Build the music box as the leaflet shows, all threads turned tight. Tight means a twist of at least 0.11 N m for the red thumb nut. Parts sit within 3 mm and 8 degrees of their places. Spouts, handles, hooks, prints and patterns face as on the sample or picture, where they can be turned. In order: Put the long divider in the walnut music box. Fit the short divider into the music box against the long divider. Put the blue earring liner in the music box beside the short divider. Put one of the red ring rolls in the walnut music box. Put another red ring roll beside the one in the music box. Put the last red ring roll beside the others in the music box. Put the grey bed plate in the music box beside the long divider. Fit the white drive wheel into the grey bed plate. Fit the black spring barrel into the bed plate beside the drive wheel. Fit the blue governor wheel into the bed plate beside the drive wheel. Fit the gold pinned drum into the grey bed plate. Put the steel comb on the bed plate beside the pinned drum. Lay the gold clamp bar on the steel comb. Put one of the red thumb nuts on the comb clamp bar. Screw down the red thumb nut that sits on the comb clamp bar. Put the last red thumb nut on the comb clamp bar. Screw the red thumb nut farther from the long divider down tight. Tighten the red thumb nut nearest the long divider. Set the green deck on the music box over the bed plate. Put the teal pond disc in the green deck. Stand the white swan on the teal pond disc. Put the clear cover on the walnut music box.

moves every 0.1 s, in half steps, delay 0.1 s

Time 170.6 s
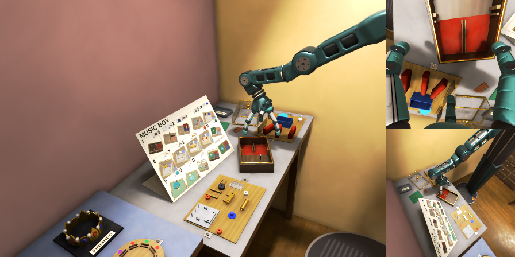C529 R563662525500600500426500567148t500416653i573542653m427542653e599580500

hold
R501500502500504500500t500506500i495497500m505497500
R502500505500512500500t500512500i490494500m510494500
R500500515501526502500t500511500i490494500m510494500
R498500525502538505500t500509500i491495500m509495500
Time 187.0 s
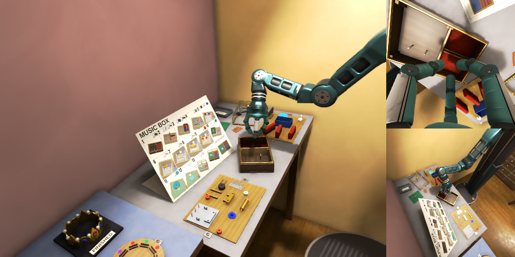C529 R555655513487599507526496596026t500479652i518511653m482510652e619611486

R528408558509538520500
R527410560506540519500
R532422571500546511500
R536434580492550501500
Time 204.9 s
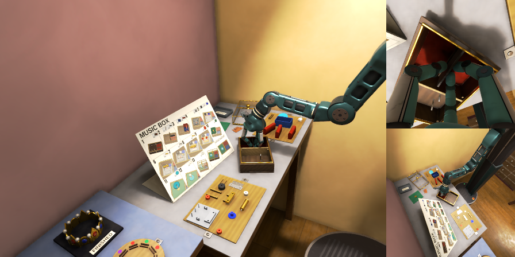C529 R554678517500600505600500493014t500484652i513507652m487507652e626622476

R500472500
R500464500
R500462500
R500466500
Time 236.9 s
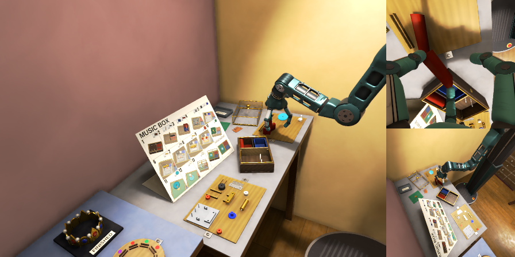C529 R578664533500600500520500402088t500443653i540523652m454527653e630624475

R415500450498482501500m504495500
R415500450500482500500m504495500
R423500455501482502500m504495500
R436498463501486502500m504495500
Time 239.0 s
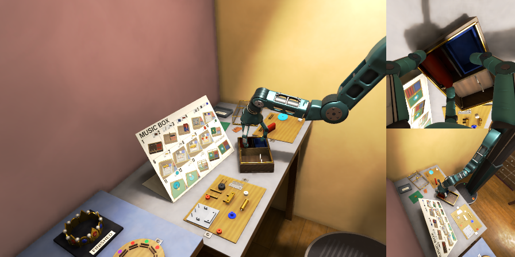C529 R551672517500600500539500408088t500443653i540523652m454527653e617619474

Rm504495500
Rm504495500
Rt500503500m503496500
Rt500501500m501499500
Rt500499500i501500500m499500500
Rt500498500i501501500m499501500
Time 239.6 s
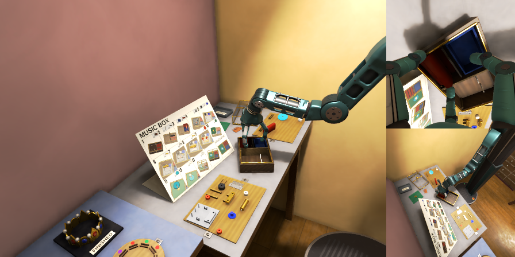C529 R551672517500600500539500408089t500443653i540523652m453527653e617619474

Rt500498500i502501500m498501500
Rt500498500i503502500m498501500
Rt500496500i506504500m496502500
Rt500497500i510506500
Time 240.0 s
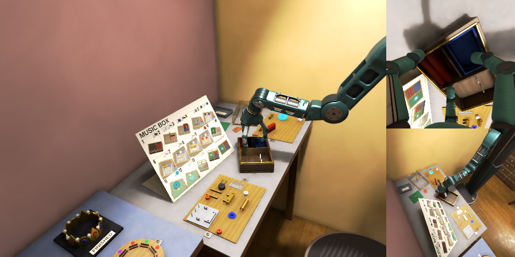C529 R551672517500600500539500408095t500440653i544525652m451528653e617619474

Rt500499500
Rt500502500
hold
R500496500
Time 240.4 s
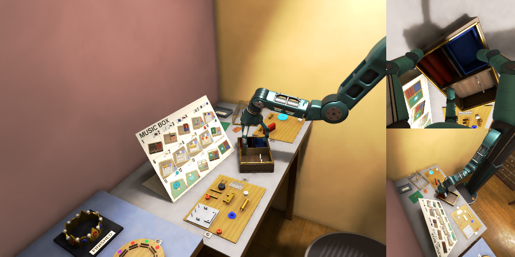C529 R551672517500600500539500408103t500440653i552530652m449530653e617619474

R500490500
R500478500
R500468500
R500462500
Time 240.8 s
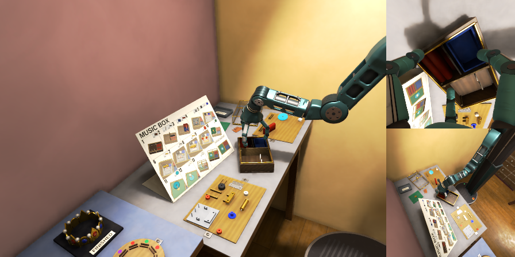C529 R551667517500600500539500408103t500440653i552530652m449530653e617619474

R500462500
R500468500
R500478500
R500490500
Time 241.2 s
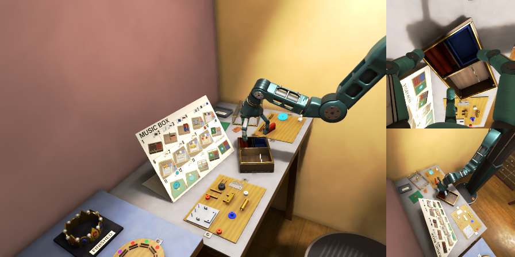C529 R551661517500600500539500408103t500440653i552530652m449530653e616618474

hold
hold
R510500509500506500500t500498500i502501500m497501500
R523500523500514500500
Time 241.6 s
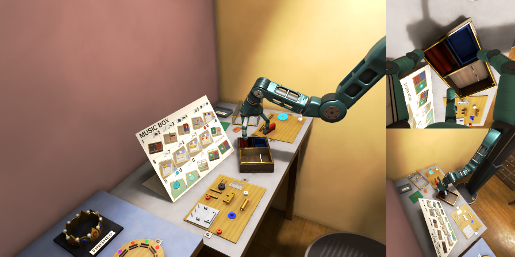C529 R551660518500600500538500408104t500440653i552530652m448530653e616618475

R543500542500526500500t500498500i502501500
R560500557500536500500
R572500569499544498500
R579502575501548497500
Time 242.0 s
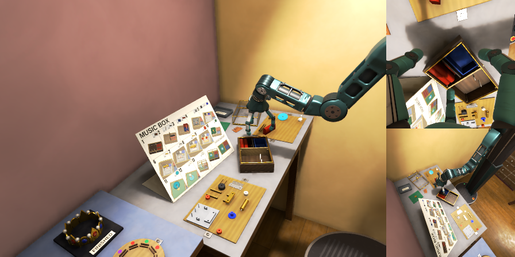C529 R563660529500600499515499401107t500438653i554531652m446531653e620619478

R580508576502550499500
R578514573502548499500
R572520569500544500500
R561522558500538500500
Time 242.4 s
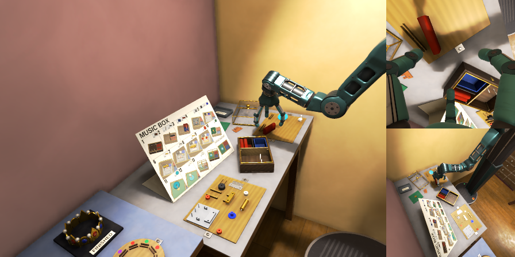C529 R579663544500600500480499402107t500438653i554531652m446531653e624619484

R543520542502528499500
R527514525501516497500
R512508512501508497500
hold
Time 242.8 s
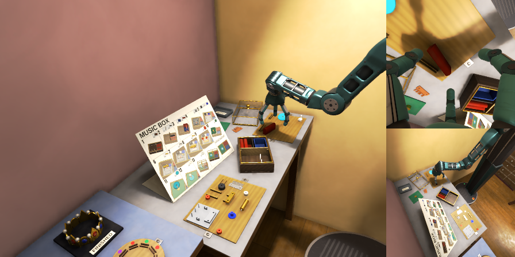C529 R586667551501600500466500406107t500438653i554531652m446531653e625618487

hold
hold
hold
R499512498501498502500
R499524498
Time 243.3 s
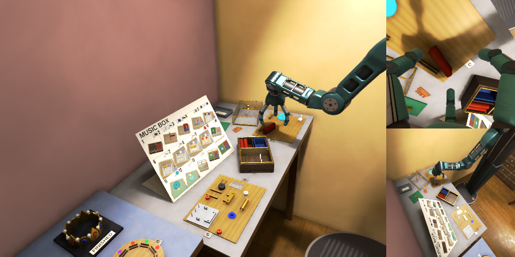C529 R586667551501600500466500406107t500438653i554531652m446531653e625618487

R499538498
R500544500
R500536500
R500522500
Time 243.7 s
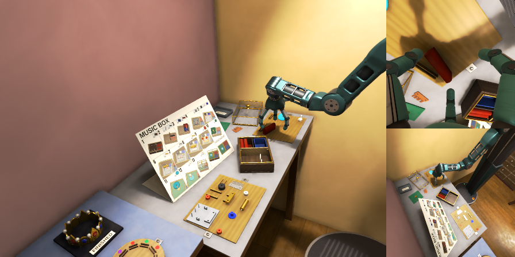C529 R585675551500600500466500406107t500438653i554531652m446531653e625618487

R500510500
hold
hold
Rt500504500i497498500m501499500
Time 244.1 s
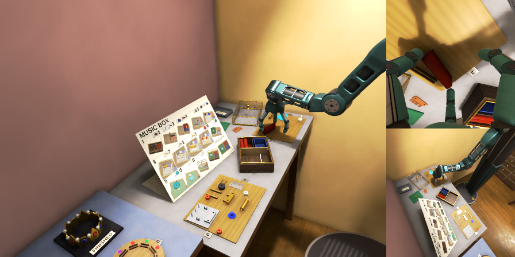C529 R585676551500600500466500406107t500439653i553531652m446531653e626618487

Rt500506500i495497500m506496500
Rm508495500
Ri495497500m503498500
Ri496497500m504498500
Rt500499500m502499500
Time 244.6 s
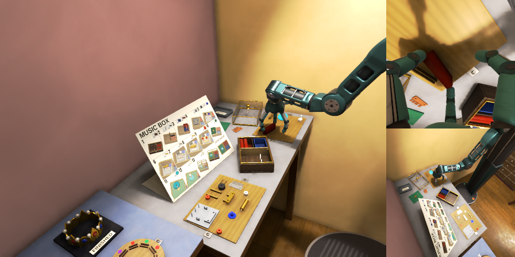C529 R585676551500600500466500406095t500443653i547527652m452528653e626618487

Rt500500499i497498500m504498500
R500496500t500503500i496498500m505497500
R500490500t500504500i496498500m505497499
R500478500t500505500i496498500
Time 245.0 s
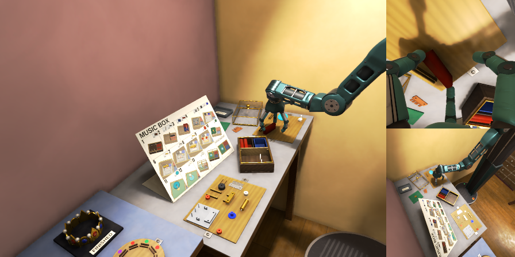C529 R585676551500600500466500406091t500443653i544525652m454527653e626618487

R500466500t500505500m505497499
R500458500m504497500
R502458499498500501500t500504500m505497500
R500466500
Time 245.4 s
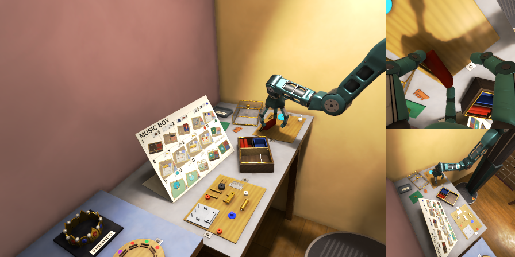C529 R585668551500600500466500406089t500444653i541524652m454527652e625618487

R500476500
R500488500
hold
hold
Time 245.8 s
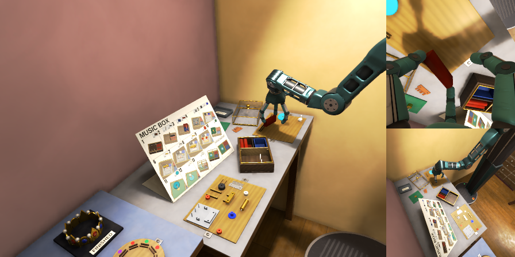C529 R586665551500600500466500406089t500443653i541524652m454527652e625618487

R491498491500494500500m504496500
R480498478500486500500m504496500
R464498459502474499500m504496500
R451498443502464499500m504496500
R439498431500456500500m504495500
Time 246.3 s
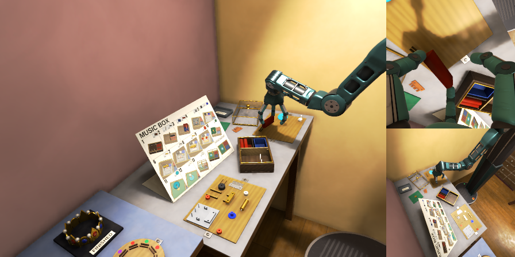C529 R580664545500600500479500402089t500443653i541524652m454527652e625620483

R432498425500450500500m504495500
R430500421500448500500m504495500
R430500421500450500500m504495500
R436500430500454500500m504495500
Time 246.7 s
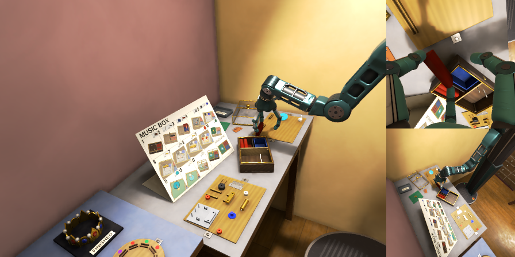C529 R566664529500600501515501401089t500443653i541524652m454527653e623621476

R448500442500462500500m504495500
R463500460500474500500m504495500
R478500475498484501500m504495500
R488500488498492501500m504495500
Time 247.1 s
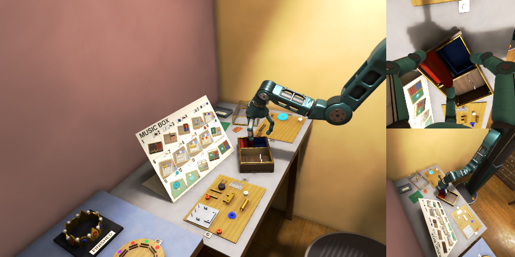C529 R556664518501600502539501408089t500443653i541524652m454527653e621621473

Rm504495500
Rm504495500
Rm504495500
Rm504495500
R503500501m504495500
